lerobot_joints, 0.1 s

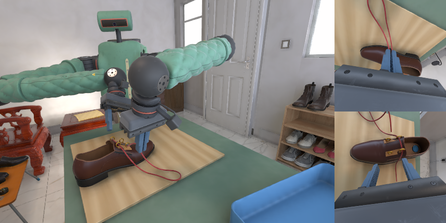R joints 83 23 -86 115 45 -89 41, 746 101 106, 63 9 -77, 61 -67 43, 60. L joints 100 36 -104 79 -63 86 79, 883 195 104, -24 -20 -95, 64 -77 0, 3. Torso joints 548. Base. Camera 1296 260 344, -95 3 -32, 5 100 -5
{"right_j1.pos": 83.5, "right_j2.pos": 22.9, "right_j3.pos": -85.9, "right_j4.pos": 115.0, "right_j5.pos": 45.0, "right_j6.pos": -88.8, "right_j7.pos": 40.8, "right_grip.pos": 54, "left_j1.pos": 99.6, "left_j2.pos": 36.3, "left_j3.pos": -104.1, "left_j4.pos": 79.0, "left_j5.pos": -63.4, "left_j6.pos": 86.0, "left_j7.pos": 79.0, "left_grip.pos": 3, "t1.pos": 547.9, "forward.pos": 0.0, "left.pos": 0.0, "turn_left.pos": 0.0}

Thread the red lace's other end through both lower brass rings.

{"right_j1.pos": 83.5, "right_j2.pos": 22.9, "right_j3.pos": -85.9, "right_j4.pos": 115.0, "right_j5.pos": 45.0, "right_j6.pos": -88.8, "right_j7.pos": 40.8, "right_grip.pos": 54, "left_j1.pos": 99.6, "left_j2.pos": 36.5, "left_j3.pos": -104.2, "left_j4.pos": 79.4, "left_j5.pos": -63.5, "left_j6.pos": 85.9, "left_j7.pos": 79.2, "left_grip.pos": 5, "t1.pos": 547.9, "forward.pos": 0.0, "left.pos": 0.0, "turn_left.pos": 0.0}
